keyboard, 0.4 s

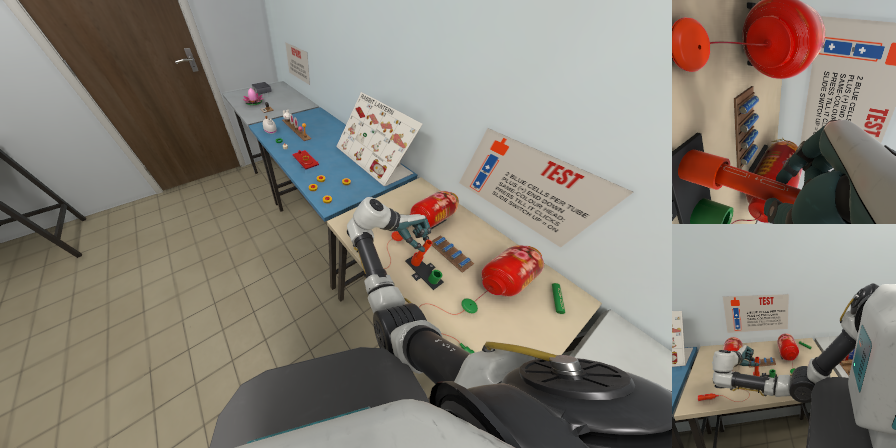R 279 580 415, 61 58 -55, 68 -2 74, 6, tips 16 33 124, 15 64 125, 6 45 64, -10 43 56, -22 41 51. Base. Camera 691, 0 76 66, 100 0 0

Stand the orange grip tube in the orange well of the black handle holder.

> a4 f8 w3 k2 l2 x6
